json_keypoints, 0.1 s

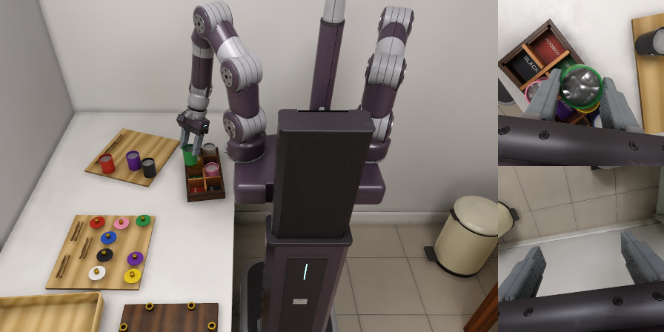R 309 -274 112, 0 0 -100, 0 100 0, 94. L 189 380 150, -26 22 -94, 63 78 0, 48. Base. Camera -930 191 1072, 74 -1 -67, -1 -100 1
{"right": {"points": [309.5, -274.2, 232.3, 309.3, -331.2, 112.3, 309.2, -217.2, 112.3]}, "left": {"points": [220.4, 354.2, 262.5, 210.5, 406.5, 149.7, 167.3, 353.6, 149.6]}, "base": [0.0, 0.0, 0.000]}

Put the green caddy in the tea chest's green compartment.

{"right": {"points": [309.5, -274.0, 232.3, 309.4, -331.0, 112.4, 309.4, -217.0, 112.3]}, "left": {"points": [209.8, 340.7, 256.5, 194.4, 390.3, 143.9, 157.1, 340.3, 144.3]}}
